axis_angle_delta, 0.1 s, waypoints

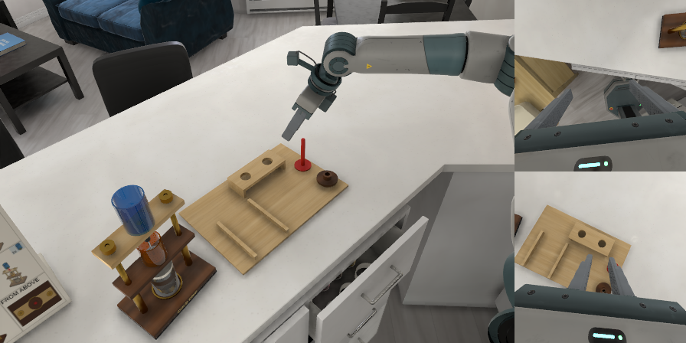R 623 -569 189, 44 3 -90, 6 -100 -1, 36. L 590 258 276, 0 0 -100, 0 -100 0, 128. Base. Camera 230 130 829, 43 -58 -70, -84 -54 -7

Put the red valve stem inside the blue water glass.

right position: -0.7 -4.2 -1.9; rotation: -0.65 0.63 0.43 0.8
left position: 0.0 0.0 0.0
base: 0.0 0.0 0.0
